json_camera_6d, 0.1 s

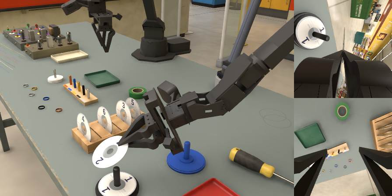R -136 -164 911, -1 90 44, 29 42 -86, 66. L -47 87 586, -91 40 12, -39 -73 -56, 0. Camera 444, 0 -90 -44
{"right": {"position": [-0.136, -0.164, 0.911], "rotation": [0.956, -0.118, 0.270, 0.294, 0.425, -0.856], "gripper": 0.066}, "left": {"position": [-0.047, 0.087, 0.586], "rotation": [0.137, 0.558, -0.818, -0.393, -0.728, -0.562], "gripper": 0.000}}

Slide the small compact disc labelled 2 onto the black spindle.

{"right": {"position": [-0.136, -0.164, 0.911], "rotation": [0.956, -0.119, 0.270, 0.295, 0.426, -0.855], "gripper": 0.066}, "left": {"position": [-0.045, 0.101, 0.586], "rotation": [0.056, 0.470, -0.881, -0.301, -0.833, -0.464], "gripper": 0.000}}
